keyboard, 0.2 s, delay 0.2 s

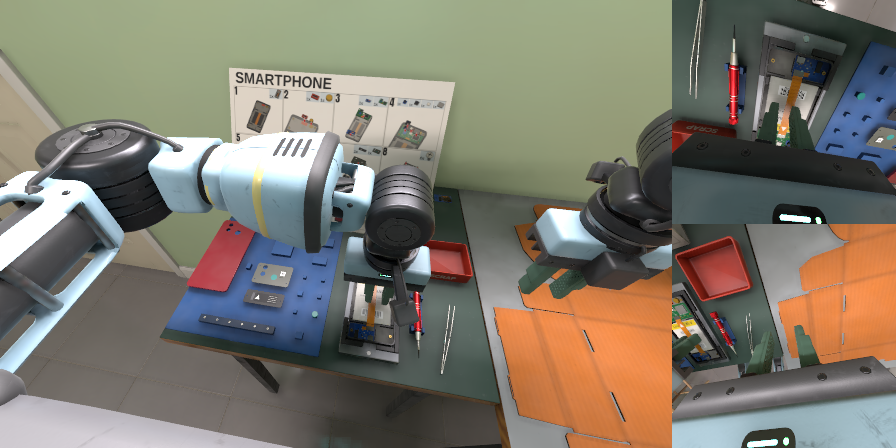R 283 324 173, 0 100 0, 99 0 -17, 30. L 69 409 201, 0 100 0, -99 0 17, 16. Base. Head 9 49. Camera 442, 0 75 66, 100 0 0

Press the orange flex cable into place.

L> f3
